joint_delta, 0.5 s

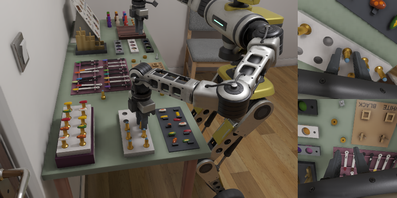R joints 105 79 -93 117 -82 100 -156, 360 -350 182, 1 0 -100, -26 97 0, 27. L joints 73 43 -79 93 77 -90 64, 474 205 37, 0 0 -100, -26 97 0, 27. Torso joints 365. Base. Camera 627 886 636, -21 -79 -57, -97 25 1

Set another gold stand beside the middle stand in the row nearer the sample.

R500500500499500500500500 L547471525494528441506503 B500500500
